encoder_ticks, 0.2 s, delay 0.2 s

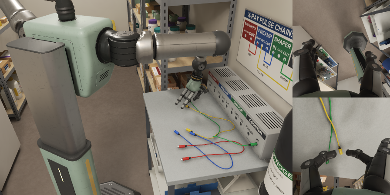R joints 88 55 -114 90 -62 5 -30, 513 -356 62, -4 10 -99, -90 42 7, 22, tips 0 -21 129, 23 100 131, 0 19 131, -23 100 131. L joints -12 123 19 134 -70 26 -123, 373 357 327, 0 0 -100, 0 -100 0, 126, tips 0 76 145, 23 -74 147, 0 -74 147, -23 -74 147. Torso joints 802. Camera -593 -688 819, 73 42 -54, 47 -88 -4
3048,2672,750,3070,1337,2100,1710,22,0,-21,129,23,100,131,0,19,131,-23,100,131,1917,3448,2263,3568,1257,2344,652,126,0,76,145,23,-74,147,0,-74,147,-23,-74,147,802

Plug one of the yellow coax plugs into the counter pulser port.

3043,2626,746,3038,1338,2110,1657,22,0,-20,129,23,103,129,0,19,130,-23,103,129,1918,3447,2262,3569,1256,2344,652,126,0,76,145,23,-74,147,0,-74,147,-23,-74,147,802
